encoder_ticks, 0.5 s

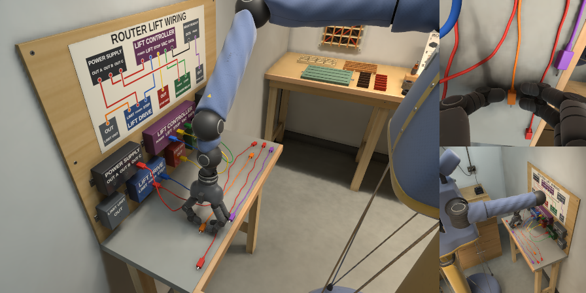R joints 88 6 -126 98 -43 -7 -2, 630 149 8, 0 20 -98, -100 -2 -1, 25, tips 0 -24 158, 15 23 160, -15 22 160. Torso joints 869. Base. Camera 332 683 768, 33 -74 -58, -91 -41 0
3048,2120,615,3165,1561,1966,2020,25,0,-24,158,15,23,160,-15,22,160,869,0,0,2048

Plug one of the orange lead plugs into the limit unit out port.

3046,2120,614,3164,1562,1964,2019,14,0,-19,158,15,18,160,-15,17,160,869,0,0,2048
